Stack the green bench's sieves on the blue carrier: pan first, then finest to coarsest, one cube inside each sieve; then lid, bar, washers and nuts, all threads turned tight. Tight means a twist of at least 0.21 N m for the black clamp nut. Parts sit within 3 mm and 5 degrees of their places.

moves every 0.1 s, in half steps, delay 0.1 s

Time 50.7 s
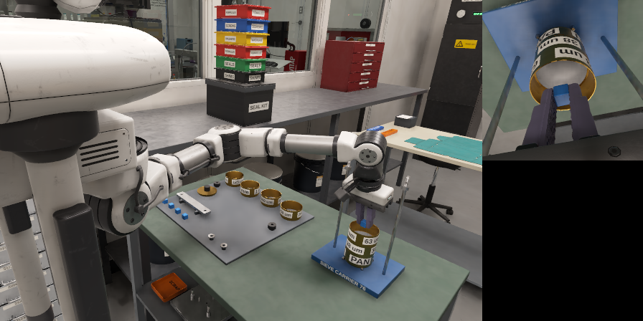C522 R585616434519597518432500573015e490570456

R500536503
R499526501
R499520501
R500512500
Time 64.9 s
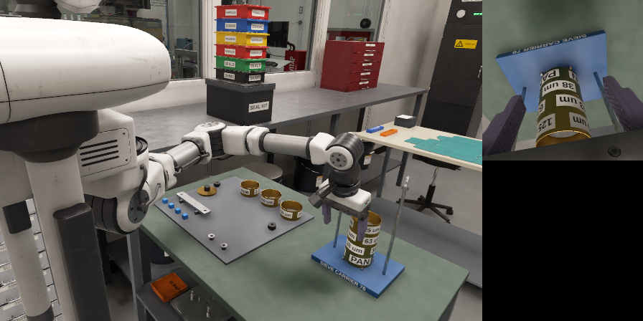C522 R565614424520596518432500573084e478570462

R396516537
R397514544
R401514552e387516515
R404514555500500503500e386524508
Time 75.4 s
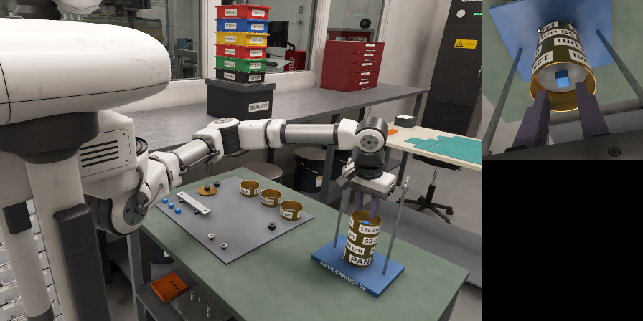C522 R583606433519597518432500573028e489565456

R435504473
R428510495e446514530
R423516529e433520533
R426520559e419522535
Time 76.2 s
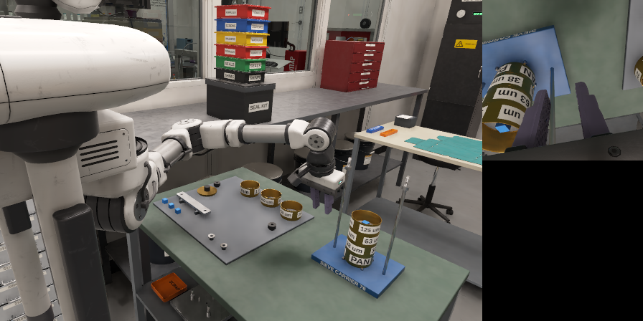C522 R557611447520596518432501573028e464569467

R466522609
R465522607e444520510
R465522607e453520505
R466522606e455518503
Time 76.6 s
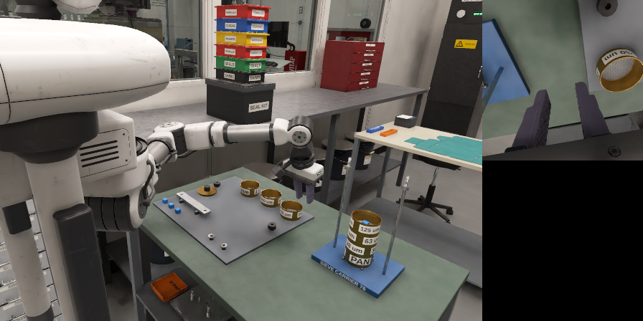C522 R549616469519597517432500573028e451573469

R468522605e463514501
R473526592
R484528566
R492532536
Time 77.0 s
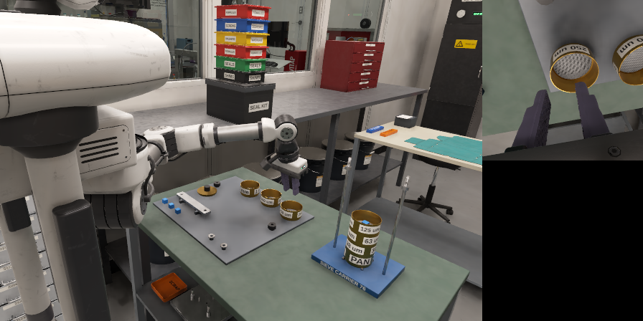C522 R542621490519597517432500573028e443576469

R499516517
hold
hold
hold
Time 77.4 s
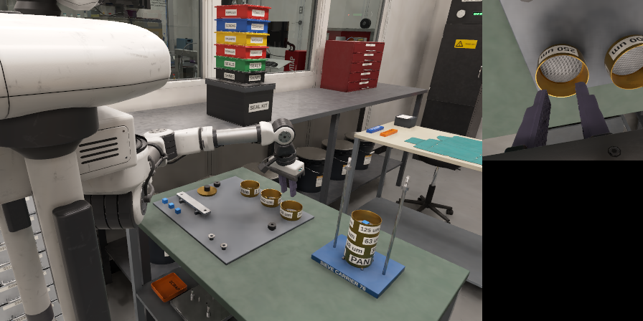C522 R542624493519597518432500573028e442578469

R503510500500500500540
R506520503500500500540
R506526503500500500540
R507524505500500500540
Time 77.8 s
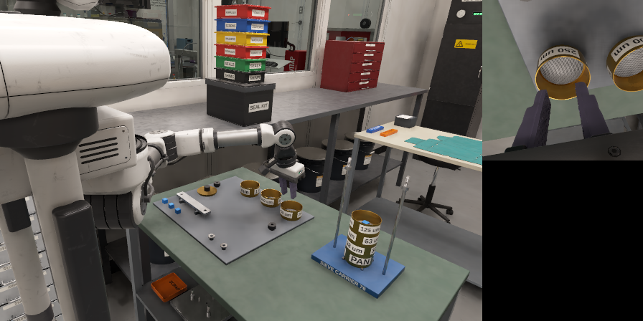C522 R543627493519597518432500573028e443579469

R505524506500500500540
R505524506500500500540
R506526503500500500530
R506524503
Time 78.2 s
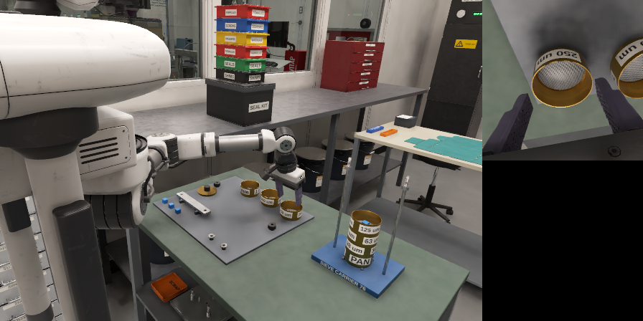C522 R544632494519597518432500573068e444581469

R504524504
R504524504
R504524504
R507524505
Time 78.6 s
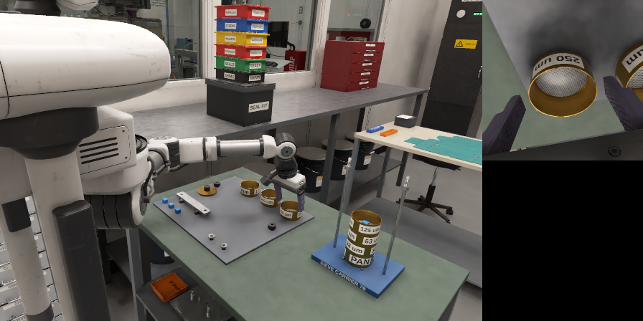C522 R545637495519597518432500573085e445583469

R505524506
R504522504
R503514503
hold
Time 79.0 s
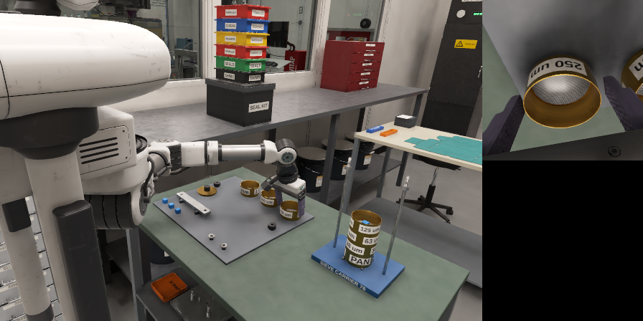C522 R546642496519597518431500573085e446585468

hold
hold
R500500500500500500483
hold
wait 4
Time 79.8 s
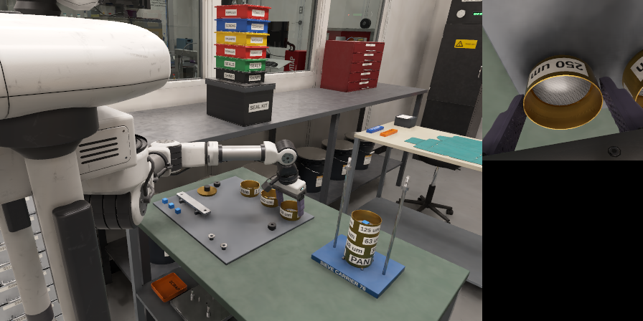C522 R546642496519597518432500573076e446586468

R500486500
R500462500
R500436497e500476503
R502418490
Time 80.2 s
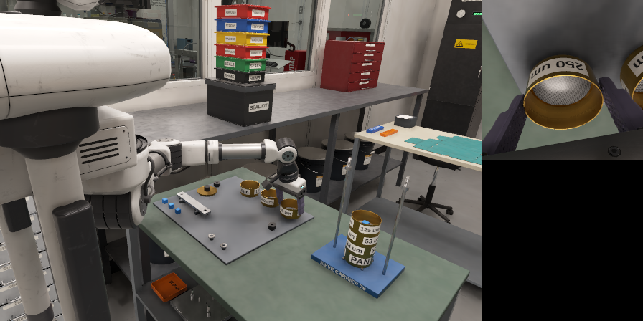C522 R546639496519597518432500573076e446584468

R504420475
R509428457
R515440433
R520450415
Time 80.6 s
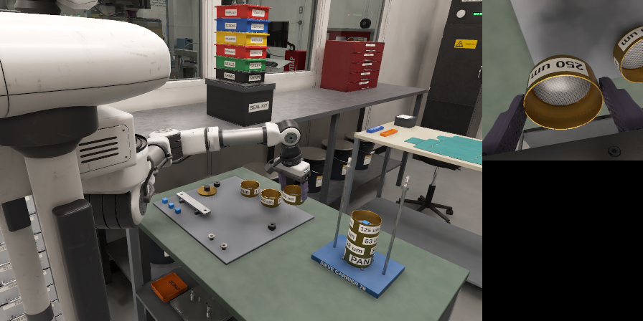C522 R547623491519597518431500573076e447577469

R522460402
R522464399
R522464399e541484495
R522462402
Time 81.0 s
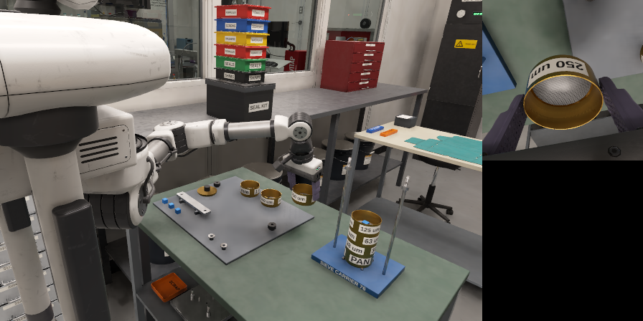C522 R552614472519597518431500573076e451571469

R522462399
R522462399
R524462401
R528464402
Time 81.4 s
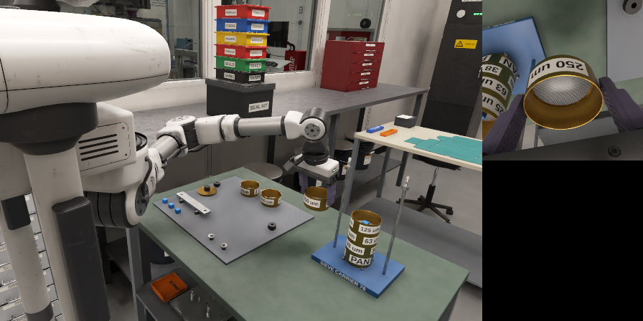C522 R556606451519597518431500573076e461567467

R537470407
R552478418e579484469
R564488440e581494465
R571496465e571496465
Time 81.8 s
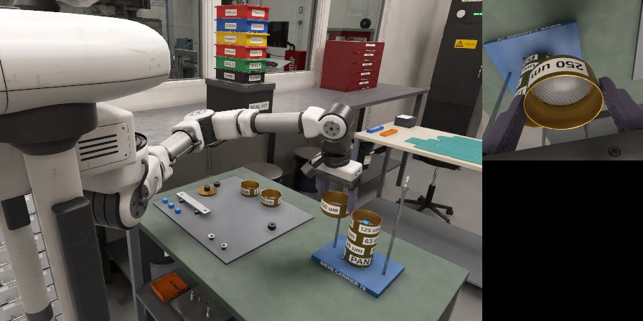C522 R565600432519597518431500573076e475562463

R570498496
R564498523
R553500535
R541506533
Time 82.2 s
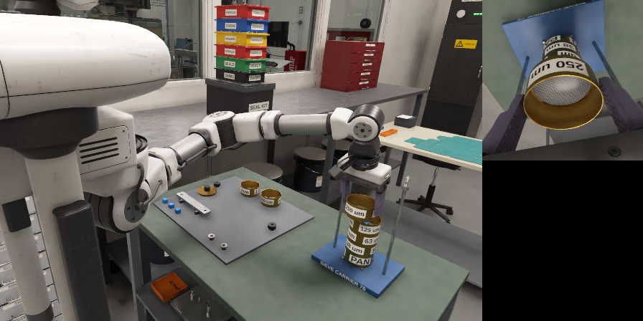C522 R579599430518597517432500573076e487561456

R526512525
R512516513
R504516504
hold
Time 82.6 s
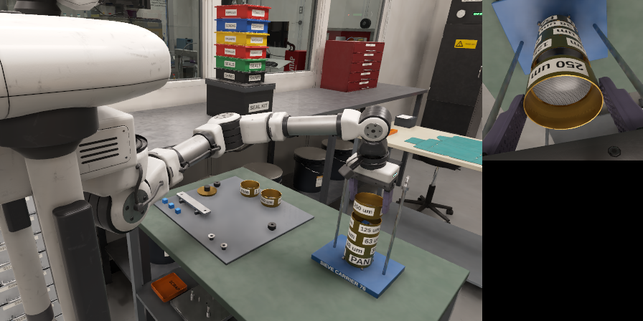C522 R585601435519597517432500573076e490562455

hold
hold
R499500501
R499504501
R500508500
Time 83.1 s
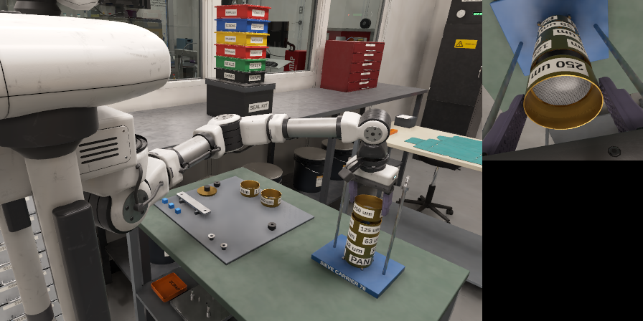C522 R585603435519597517432500573076e490562455

R500512500
R499512499
R500512500
R500510500
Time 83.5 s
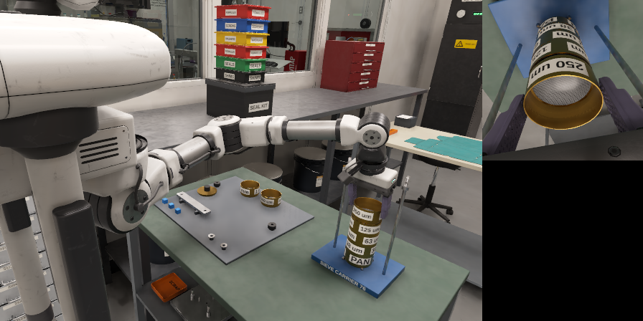C522 R585605435519597517432500573076e490563455

R500508500
hold
hold
R500504500500500500510
R500504500500500500508
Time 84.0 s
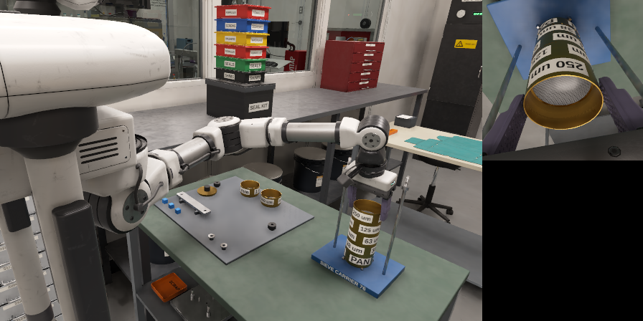C522 R585606435519597518432500573076e490564455

hold
hold
R490496492
R474488477
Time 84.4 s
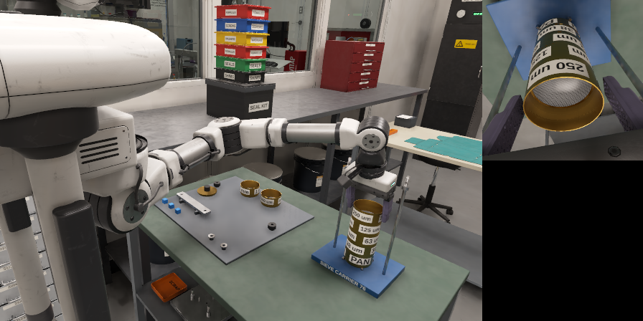C522 R585607435519597517432500573084e490564455

R455486462
R440492452e475498514
R426502457501494501500e466506520
R411510473500484503500
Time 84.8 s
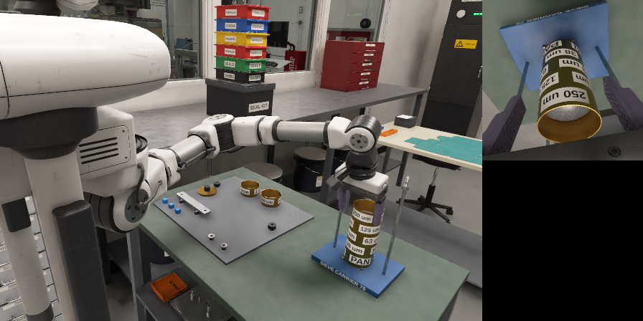C522 R575605427519596518431500573084e486563458

R401516498499476501500
R394518517499468501500e421480531
R392520533499464501500e406472531
R393522545499464501500e401488527
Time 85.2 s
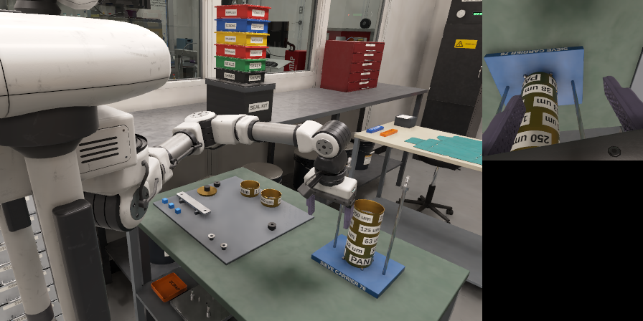C522 R555607427516596521419500559084e473563463

R398522554499464501500e401512525
R402520562500464503500
R403520563501462501500
R403522563500462500500
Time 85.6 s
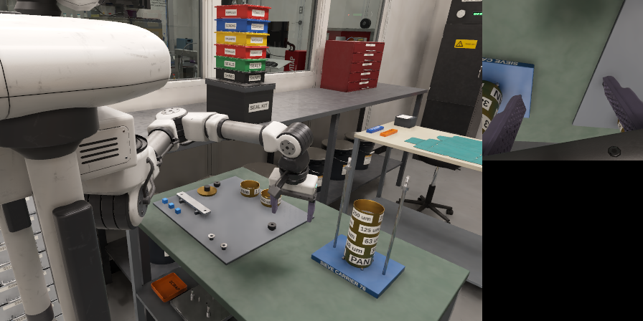C522 R534612438509597524407500536084e453563468

R403520563499464501500e391482496
R406520563499464501500e390474489
R406518563501464501500
R405520562500464500500
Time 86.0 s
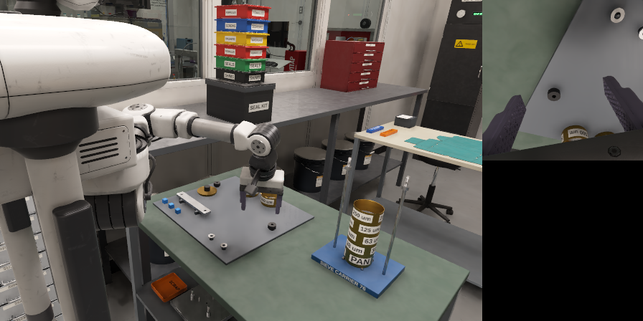C522 R514616451503597526401501511084e430561468

R405520562500464500500
R406520563499464501500
R408520562500464503500
R408518562501464501500e416518463
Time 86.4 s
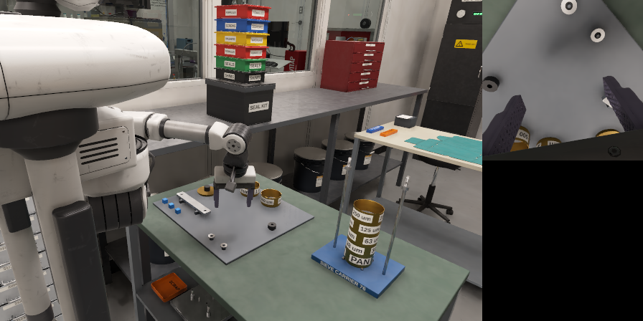C522 R494620464496597525401500485084e408562462

R406518560500464500500e423518459
R406520560500464500500e426514457
R406520563501466501500e430508455
R408520562501466501500e440512457
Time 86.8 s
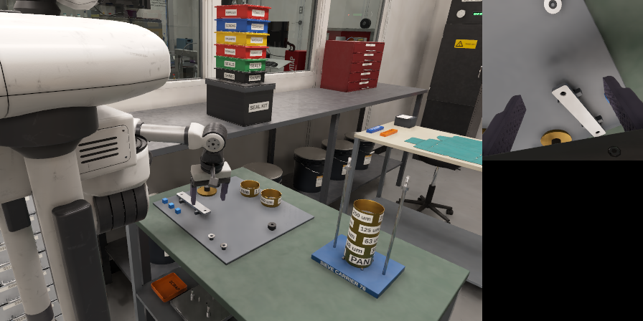C522 R474624476490597523408500460084e392565453

R409520560500464500500
R412522558500466500500
R427524550500472500500
R449528536501482501500
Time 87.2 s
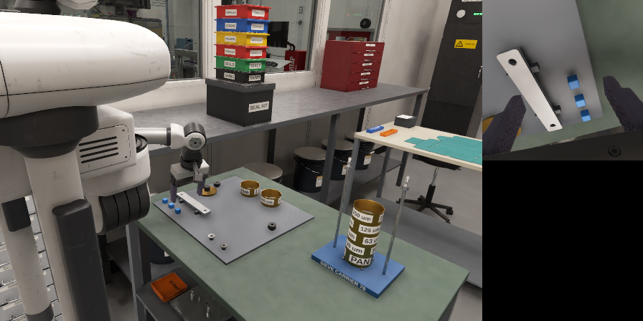C522 R455629488485597520421500439084e381568445

R472524520501490501500
R488514508
hold
hold
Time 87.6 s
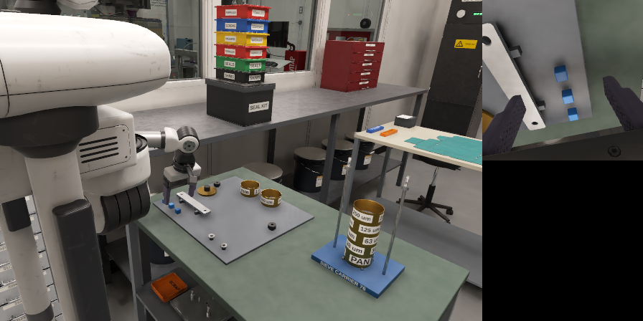C522 R449633492483597519425500434084e378569442

hold
R500510503500500500460
R500520503500500500460
R500526503500500500460
R498526504
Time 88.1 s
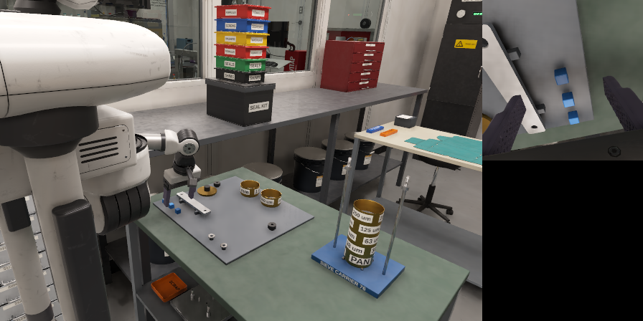C522 R449636492483597519425500434083e378570442

R497526506500498500460
R496526504500498500464
R496524504
R496524504
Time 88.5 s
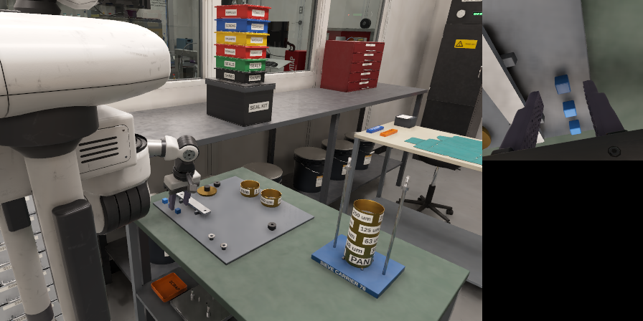C522 R449641493482597519426500433044e378573443

R497526506e499520499
R497524506
R497516503
hold
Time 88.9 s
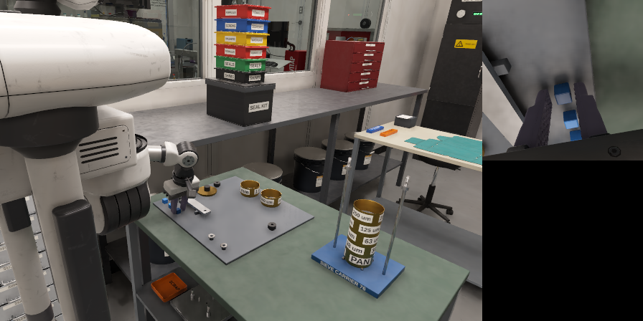C522 R448646494482597519426500433026e378576443

hold
hold
R500500500501500499486
hold
hold
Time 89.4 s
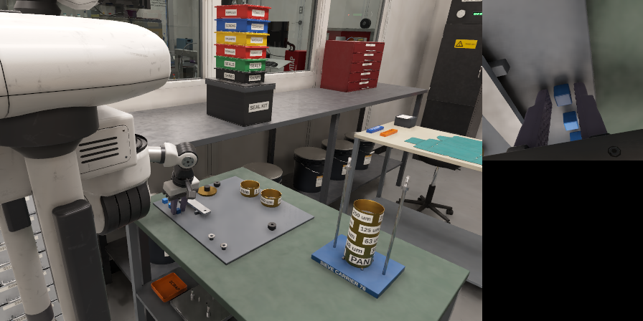C522 R448646494483597520426500433026e378576442

hold
hold
hold
R500486500
R501462499
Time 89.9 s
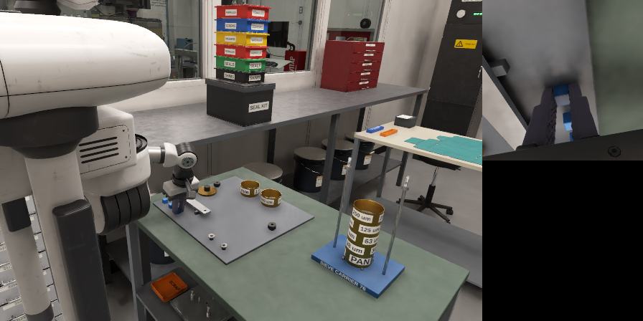C522 R448646494483597520426501433015e378577442

R509446495499504501500
R523444487499510501500
R545452475500516500500
R570462461500524500500e530486527
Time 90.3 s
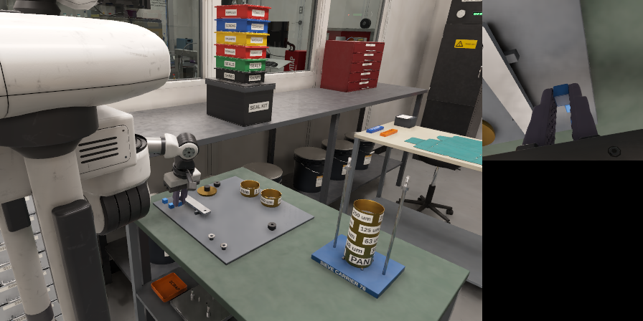C522 R450637493483597520424500436015e378571443

R589468452500532500500e541492536
R595472450500534500500
R595470447500534500500
R596470445499534499500
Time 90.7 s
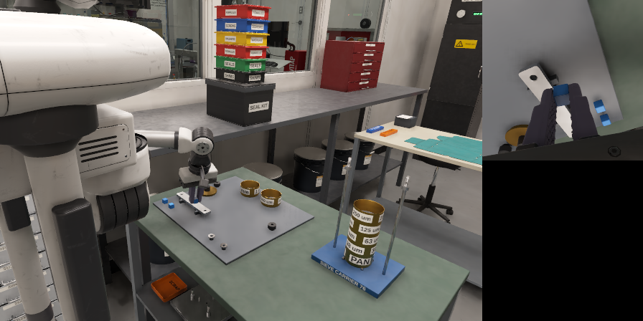C522 R467630484488596523412500452015e386568450

R598470447500534500500
R598470447499534501500
R596468448500534500500e580486538
R595470447499534499500e582492534
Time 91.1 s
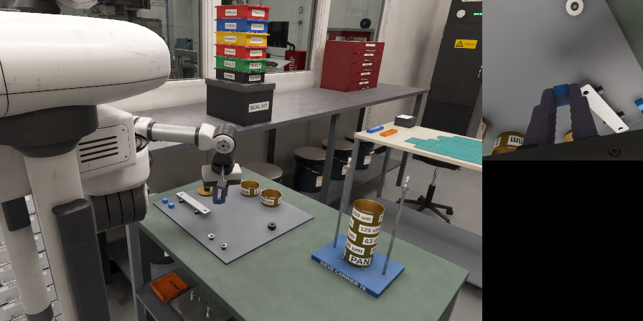C522 R487623473493596525403500475015e401564459

R596470445499536499500e589488530
R598468447500536500500e592484527
R598470447500534500500
R596470445500534500500
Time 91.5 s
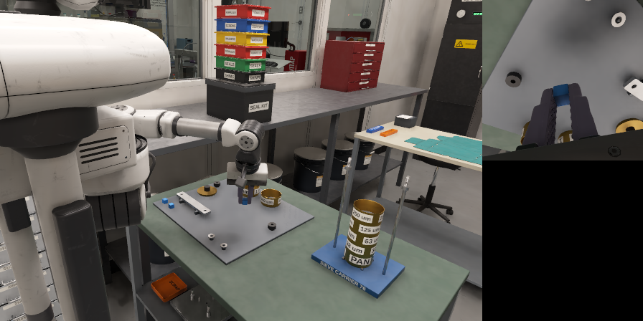C522 R508617462500597526400500501015e419561466

R596470445499534499500
R596468445499534499500
R598468447501534499500
R598468447501534499500
